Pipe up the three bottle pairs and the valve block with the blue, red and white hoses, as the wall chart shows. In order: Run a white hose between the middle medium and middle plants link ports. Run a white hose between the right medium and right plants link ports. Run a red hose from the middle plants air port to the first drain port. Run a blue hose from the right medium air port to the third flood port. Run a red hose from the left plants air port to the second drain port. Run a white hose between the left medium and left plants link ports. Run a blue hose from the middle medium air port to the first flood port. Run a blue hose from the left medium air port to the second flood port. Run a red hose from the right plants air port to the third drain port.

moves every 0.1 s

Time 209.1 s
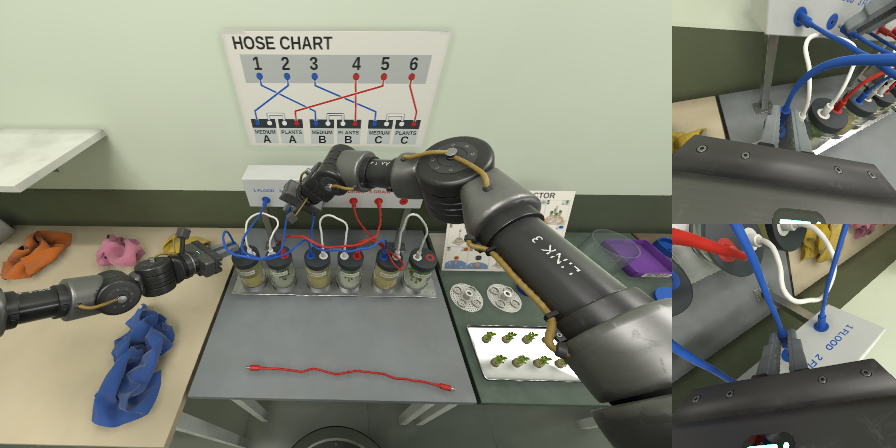C545 R460627395448575540418443500012e542554328 L420646374551539577583500445012e355580281 E500545

R500500511 L500510501
R501499510 L501509501
R501499508 L501508499
R502499508500501500500 L501507499
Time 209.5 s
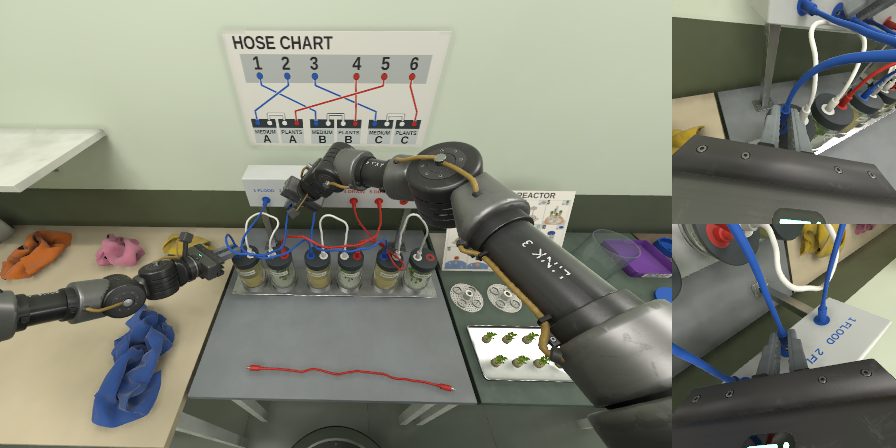C545 R460627399448575540418443500012e539556327 L420650374551539577583499445012e356582282 E500545

R500500507 L500507500
R500499508501501500500 L500508500499500500500
R500500510 L500510500
L500510500498500501500
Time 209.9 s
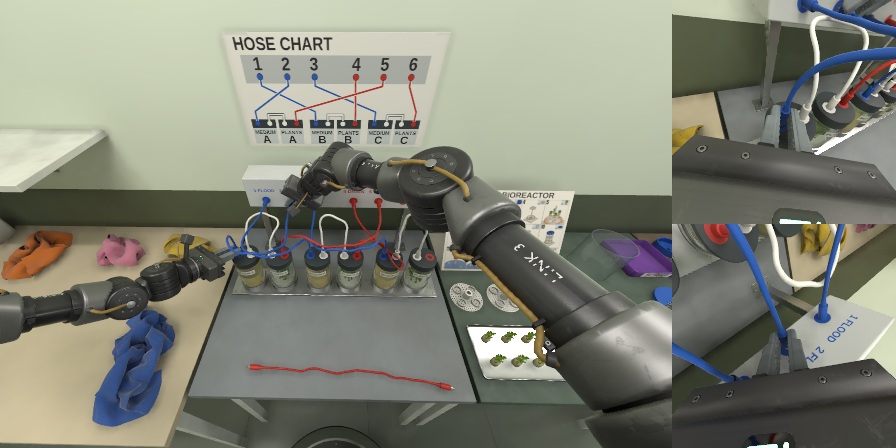C545 R460627401448576540418443501012e536557327 L420651375551538577583500445012e357584283 E500545

R500499509
hold
hold
R500500512503502500500 L500512500497500501500
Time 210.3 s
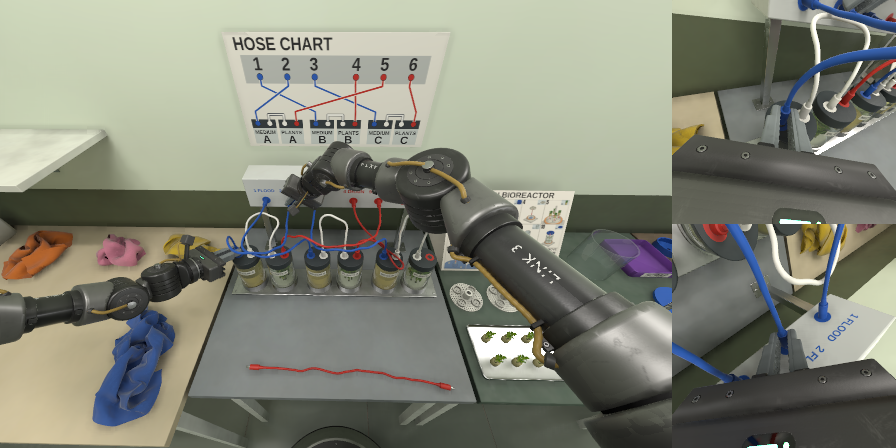C545 R460627401448576539418443501012e535558327 L420651375551538577583500445012e357584283 E500545

R500500517504502500500 L500517500496500502500
R501500524505503501500 L500523500495500503500
R501500529505503501500 L500528500494501503500
R501499529 L500529500
